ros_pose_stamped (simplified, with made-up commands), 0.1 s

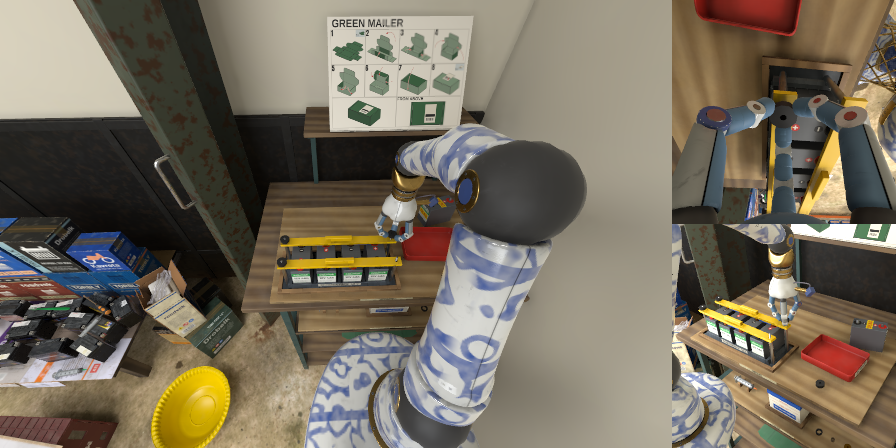R 474 -37 999, -1 0 -100, -91 41 1, 22, tips 0 -19 146, 16 9 145, -17 9 146. Base. Camera 19 148 1548, 67 -3 -74, -4 -100 0
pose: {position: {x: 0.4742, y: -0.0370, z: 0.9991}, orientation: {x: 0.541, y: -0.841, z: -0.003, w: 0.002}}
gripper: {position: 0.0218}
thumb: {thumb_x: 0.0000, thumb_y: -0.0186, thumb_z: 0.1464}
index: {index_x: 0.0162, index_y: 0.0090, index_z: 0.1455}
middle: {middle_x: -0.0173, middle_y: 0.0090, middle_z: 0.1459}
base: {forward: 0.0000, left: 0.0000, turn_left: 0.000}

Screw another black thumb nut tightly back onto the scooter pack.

pose: {position: {x: 0.4742, y: -0.0374, z: 0.9957}, orientation: {x: 0.541, y: -0.841, z: -0.003, w: 0.003}}
gripper: {position: 0.0067}
thumb: {thumb_x: 0.0000, thumb_y: -0.0079, thumb_z: 0.1417}
index: {index_x: 0.0073, index_y: 0.0013, index_z: 0.1399}
middle: {middle_x: -0.0082, middle_y: 0.0026, middle_z: 0.1415}
